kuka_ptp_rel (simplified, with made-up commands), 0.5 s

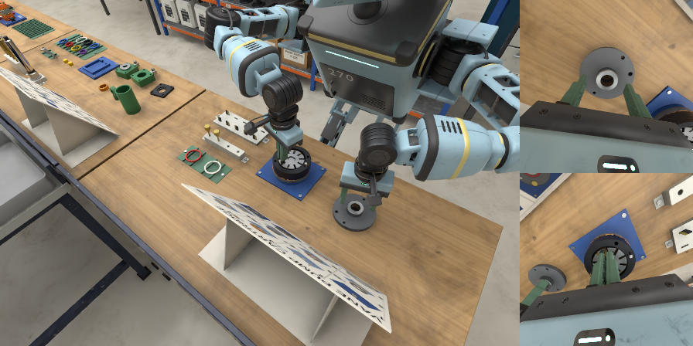R joints 138 13 -101 90 -74 83 -88, 501 -10 923, 0 -1 -100, -30 -96 1, 3. L joints 130 48 -98 112 -86 86 -98, 486 224 878, 1 0 -100, 33 -94 0, 66. Torso joints 343. Base. Camera 939 324 1522, -45 -44 -77, -64 77 -7

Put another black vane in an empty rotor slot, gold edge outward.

R: PTP_REL {A1 -0.27, A2 -0.01, A3 -0.21, A4 0.07, A5 -0.26, A6 -0.30, A7 0.05}
R: GRIP(0.0)
